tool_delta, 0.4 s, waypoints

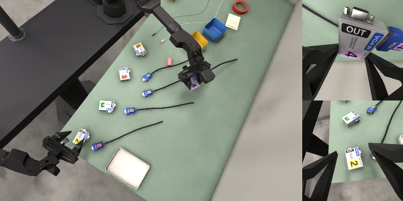R -261 889 139, 38 68 63, 89 -6 -46, 66. L 264 874 384, 22 89 -40, 87 0 49, 49. Camera 992, 6 94 33, 100 -7 0

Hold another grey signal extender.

R464498508508497501500 L538501571500502500490
